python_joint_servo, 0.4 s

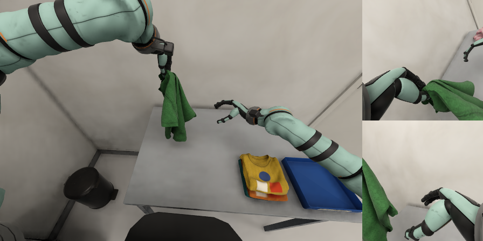R joints 35 56 -35 111 75 -35 69, 505 -112 291, 4 83 -56, 99 5 14, 68, tips 13 -1 104, 17 80 105, 4 79 105. L joints 99 58 -65 109 103 -94 89, 491 87 462, 8 0 -100, -96 26 -8, 0, tips 13 -32 105, 16 -46 105, 3 -42 106. Torso joints 341. Base. Camera 95 6 672, 68 6 -73, 8 -100 0
right.servo_j([0.619, 0.971, -0.610, 1.930, 1.311, -0.617, 1.209])
right.gripper.move(0.068)
right.move_thumb(0.013, -0.001, 0.104)
right.move_index(0.017, 0.080, 0.105)
right.move_middle(0.004, 0.079, 0.105)
left.servo_j([1.733, 1.020, -1.135, 1.906, 1.793, -1.644, 1.546])
left.gripper.move(0.000)
left.move_thumb(0.013, -0.032, 0.105)
left.move_index(0.016, -0.046, 0.105)
left.move_middle(0.003, -0.042, 0.106)
torso.move(0.341)
base.move(0.000, 0.000, 0.000)

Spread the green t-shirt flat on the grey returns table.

right.gripper.move(0.067)
left.servo_j([1.638, 1.033, -1.033, 1.859, 1.837, -1.526, 1.183])
left.move_thumb(0.015, -0.052, 0.097)
left.move_index(0.017, -0.036, 0.101)
left.move_middle(0.004, -0.034, 0.102)
